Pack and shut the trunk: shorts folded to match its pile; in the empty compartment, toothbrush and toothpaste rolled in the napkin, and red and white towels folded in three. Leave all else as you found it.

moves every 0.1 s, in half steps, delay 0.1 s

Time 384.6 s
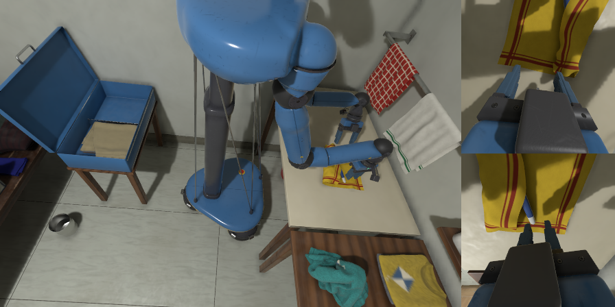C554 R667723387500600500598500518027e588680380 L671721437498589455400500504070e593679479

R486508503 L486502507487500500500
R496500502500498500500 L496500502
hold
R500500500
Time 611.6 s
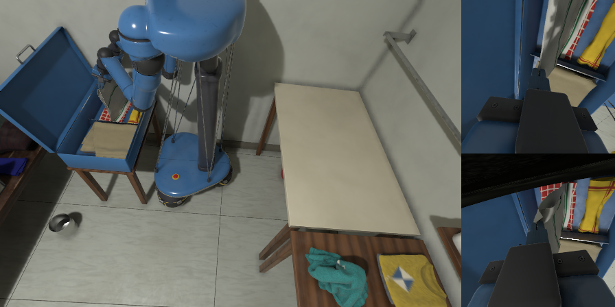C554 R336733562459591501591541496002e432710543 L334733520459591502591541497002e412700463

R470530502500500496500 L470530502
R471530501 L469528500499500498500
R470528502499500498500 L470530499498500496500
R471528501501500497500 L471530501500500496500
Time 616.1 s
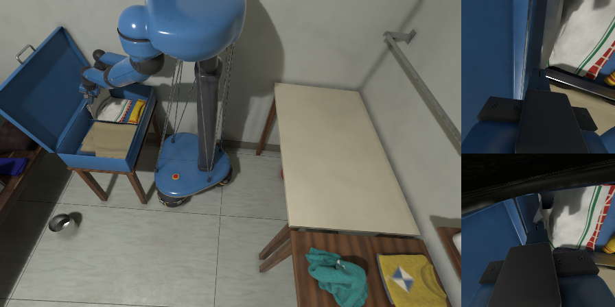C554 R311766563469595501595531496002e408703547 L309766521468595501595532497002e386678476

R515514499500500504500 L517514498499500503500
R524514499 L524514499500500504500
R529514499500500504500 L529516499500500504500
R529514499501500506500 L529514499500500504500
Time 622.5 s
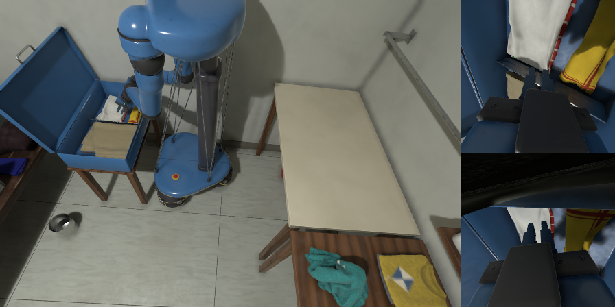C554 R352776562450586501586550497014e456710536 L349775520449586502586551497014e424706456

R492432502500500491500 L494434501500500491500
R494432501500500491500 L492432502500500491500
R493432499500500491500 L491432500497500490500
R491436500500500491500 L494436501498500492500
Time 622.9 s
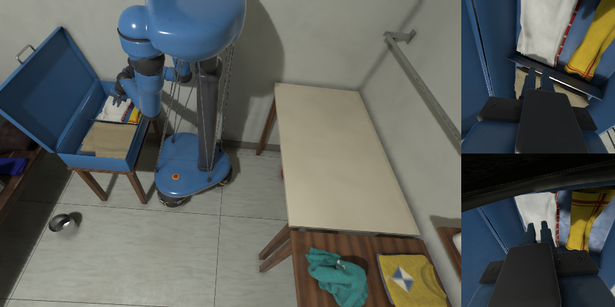C554 R350760562455590502589545497014e453710537 L347760520456590502590544496014e423706456

R496460500499500494500 L496458500500498496500
R498486501
hold
R500500500
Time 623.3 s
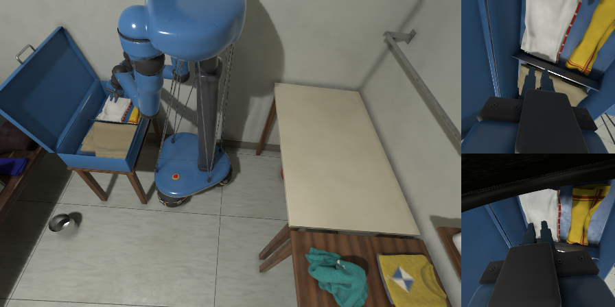C554 R350755562458591501591542497014e450710538 L347755520458591501590543497014e422705457

hold
B494504499
B483511498
B472518497
B464524496
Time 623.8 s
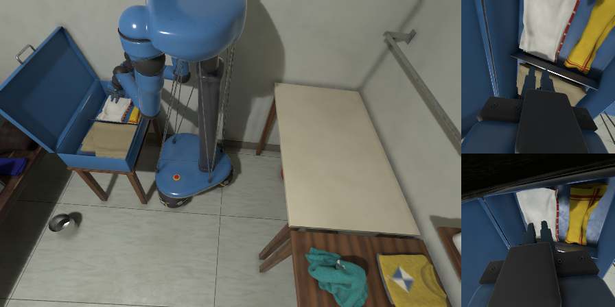C554 R352756561459591501591542496014e454710536 L349756518458591501591542497014e425705455

B459528495
B458528495
B462525496
B470520497
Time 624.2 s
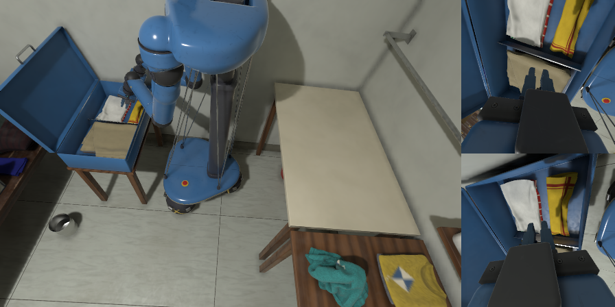C554 R372755549458591502591542495014e472710524 L368755507457590502590543496014e442705443

B481513498
B492505499
hold
hold
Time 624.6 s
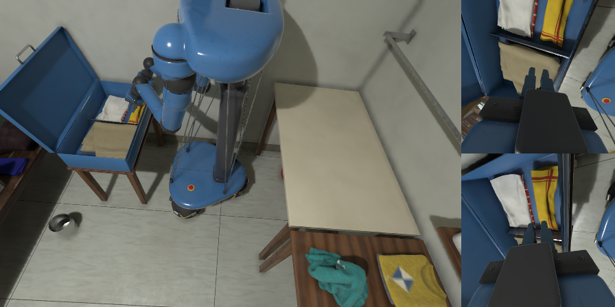C554 R381755544458591503590542495014e481710518 L378755501457590502590543495014e451705437

hold
hold
hold
hold
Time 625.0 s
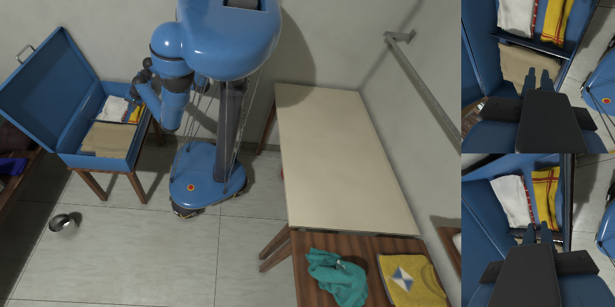C554 R381755544458591502591542494014e481710518 L377755502457590502590543495014e451705437

hold
hold
hold
R480468487500500504514 L503492470
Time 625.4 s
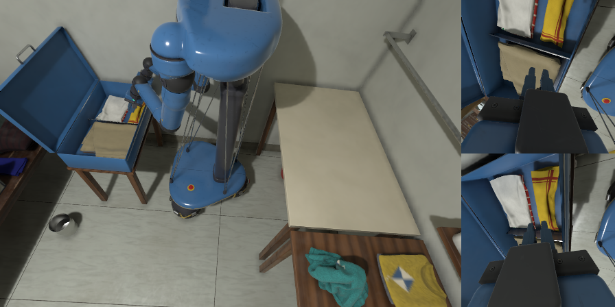C554 R381755544458591502591542494014e481710518 L377755502457590502590543495014e451705437

R458440474500500509500 L504484440501500502500
R451430469501498511500 L503482429
R450430471501498511500 L502482428499498503500
R451432473501500511500 L501482430
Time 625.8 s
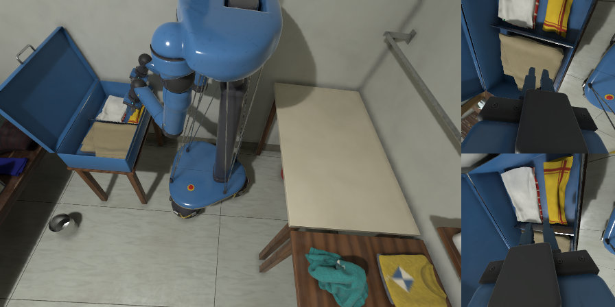C554 R374745540453588502588547495028e477711520 L377752491457590503590543495014e455708430

R450432471501500511500 L502484432
R452432470499498512500 L504484431
R452430470499498512500 L504482431499498503500
R452430470501500511500 L501482430
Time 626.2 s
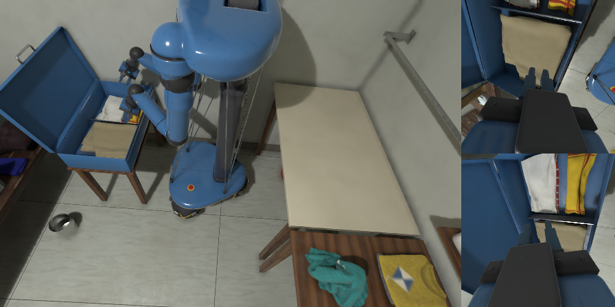C554 R361727533445583502583555496028e465710522 L378748474456590502590544496014e463710419

R452432470501500511500 L501484430
R453432472502498513500 L502484432501500502500
R451430473502498513500 L504482431
R452430470499498512500 L504482431499498503500
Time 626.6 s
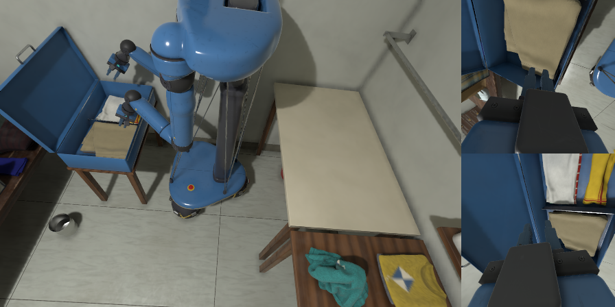C554 R350712526438578503578562497028e453708521 L378744458454589503589546496014e470711412

R450432471499498512500 L502482432
R440440474500500509500 L503486434499500503500
R432450476501500506500 L504490436
R428452476501500506500 L504492436
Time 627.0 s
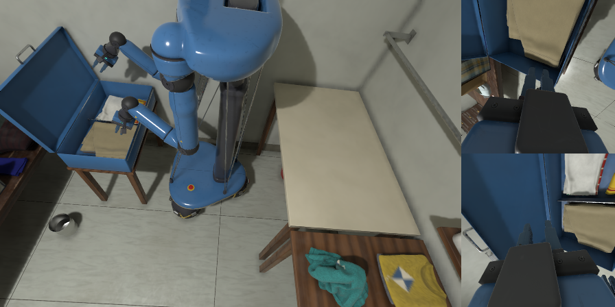C554 R338698520432573503573568497028e438704519 L379741443453588502588547496014e478710409

R426452477499500507500 L506494437499498503500
R426450477499500507500 L506492437
R428450476501500506500 L505492437
R428452478501500506500 L505492437
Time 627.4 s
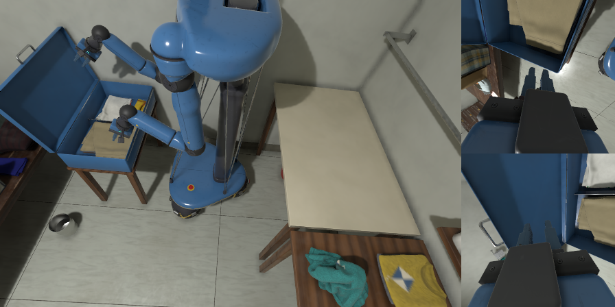C554 R323689515429571503570571497028e426698518 L380739431452588502588548497014e483710409

R428452478500500509500 L505492435
R428452476500500509500 L505492435499500503500
R428450476499500507500 L505492437
R428450476501500506500 L505490437
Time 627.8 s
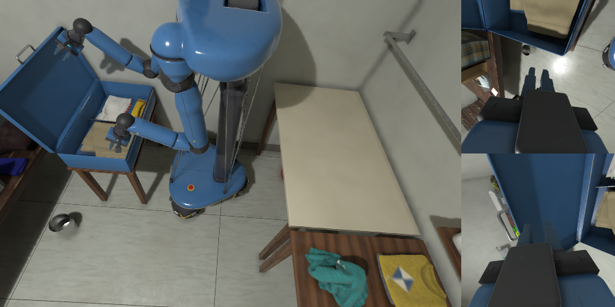C554 R307678510426567503567574498028e413688514 L381737416451587502587549497014e487709412

R428452478501500506500 L505490437
R428450476499500507500 L505492435
R433454478499498507500 L505494439499500503500
R460472487 L505496464
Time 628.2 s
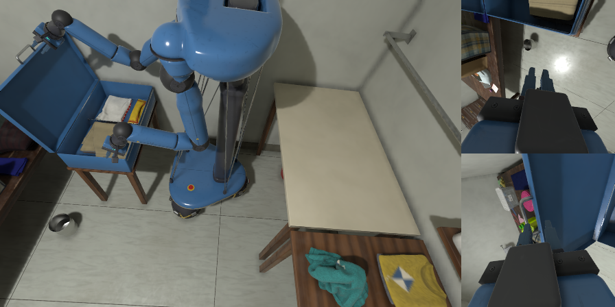C554 R288666504422563503563578497028e399671511 L383735400450587502587550497014e485709417

L502498490
R501500502501500502500
hold
hold
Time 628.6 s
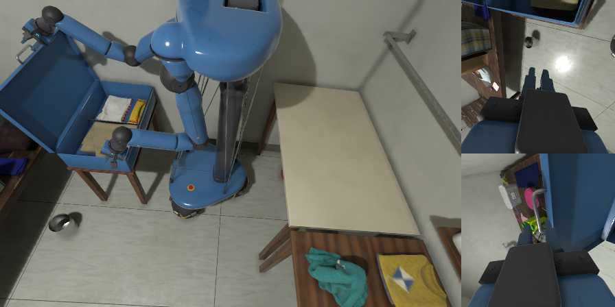C554 R285663503421562503562579498028e398670510 L383735397450586502586550497014e485709417

hold
R484512499
R469524500
R462528501
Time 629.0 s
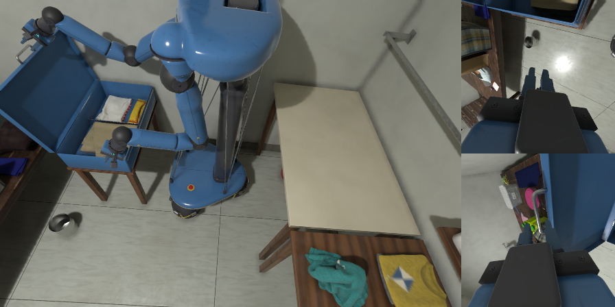C554 R284665503421562503562579498028e398669510 L383735397450586502586550497014e485709417

R464526500
R476520501
R487510500
R489508501
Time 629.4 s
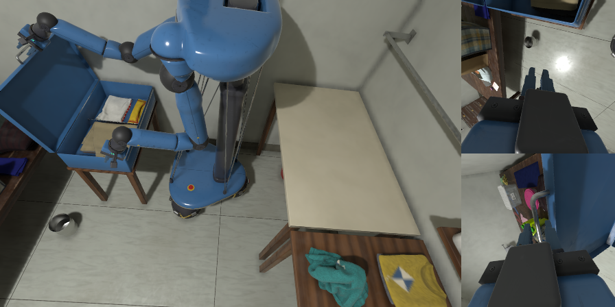C554 R276671503421562503562579498028e395665510 L383735398450586502586550497014e485709417

R489508501
R489508501
R488506499
R493504499
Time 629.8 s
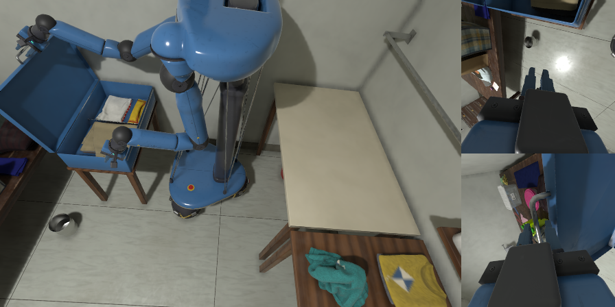C554 R273673503421562503562579498028e394663510 L383735398450586502586550497014e485709417

hold
hold
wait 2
R501500502500500500494
hold
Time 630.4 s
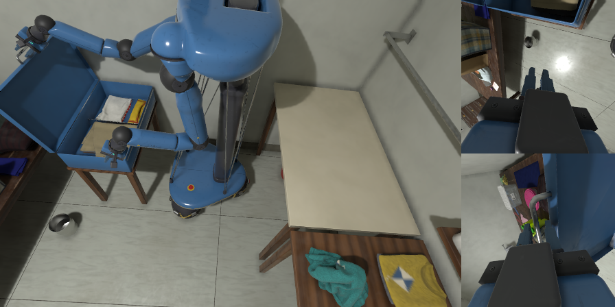C554 R273673503421562503562579498028e394663511 L383735398450586502586550497014e485709417

hold
R502500499500500500494
hold
R499498498500500500494
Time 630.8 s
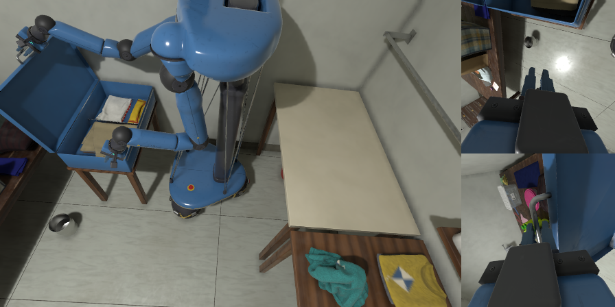C554 R273673503421562503562579498018e394663511 L383735398450586502586550497014e485709417

hold
R500500500500500500496
hold
hold
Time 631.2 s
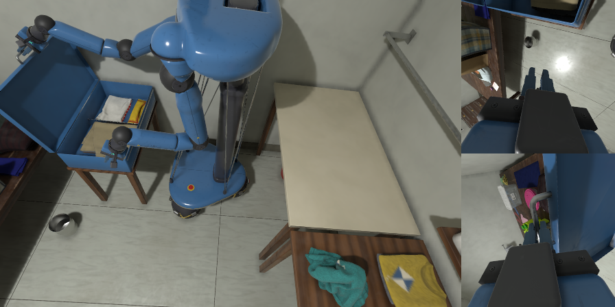C554 R273673503421562503561579498010e394663510 L383735397450586502586550497014e485709417

hold
R503500501500500500497
R503500501500500500497
R501500502502498499497
hold
